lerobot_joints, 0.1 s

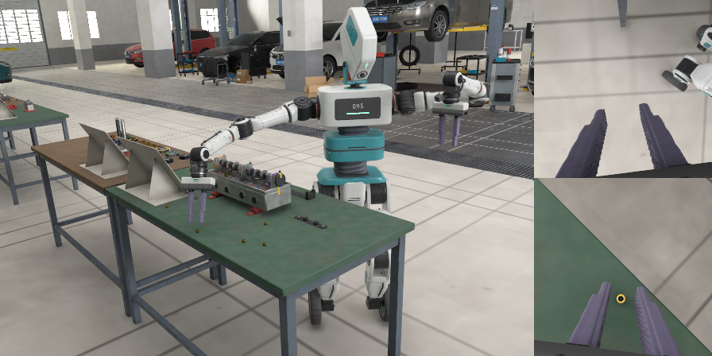R joints 63 67 -66 40 93 -58 -20, 533 -702 56, 42 -8 -91, -21 -98 0, 32. L joints 119 75 -94 120 109 -107 3, 344 338 272, 1 0 -100, -70 -71 -1, 44. Torso joints 387. Base. Camera 2252 -384 763, -95 -2 -30, 0 100 -5
{"right_j1.pos": 62.6, "right_j2.pos": 67.3, "right_j3.pos": -65.6, "right_j4.pos": 40.4, "right_j5.pos": 92.7, "right_j6.pos": -57.7, "right_j7.pos": -19.6, "right_grip.pos": 25, "left_j1.pos": 118.6, "left_j2.pos": 75.2, "left_j3.pos": -93.7, "left_j4.pos": 120.4, "left_j5.pos": 108.6, "left_j6.pos": -106.6, "left_j7.pos": 3.0, "left_grip.pos": 34, "t1.pos": 387.0, "forward.pos": 0.0, "left.pos": 0.0, "turn_left.pos": 0.0}

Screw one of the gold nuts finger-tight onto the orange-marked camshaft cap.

{"right_j1.pos": 61.8, "right_j2.pos": 67.2, "right_j3.pos": -65.5, "right_j4.pos": 40.5, "right_j5.pos": 92.8, "right_j6.pos": -56.8, "right_j7.pos": -20.1, "right_grip.pos": 25, "left_j1.pos": 118.6, "left_j2.pos": 75.2, "left_j3.pos": -93.7, "left_j4.pos": 120.4, "left_j5.pos": 108.7, "left_j6.pos": -106.6, "left_j7.pos": 3.0, "left_grip.pos": 34, "t1.pos": 386.9, "forward.pos": 0.0, "left.pos": -0.1, "turn_left.pos": 0.0}
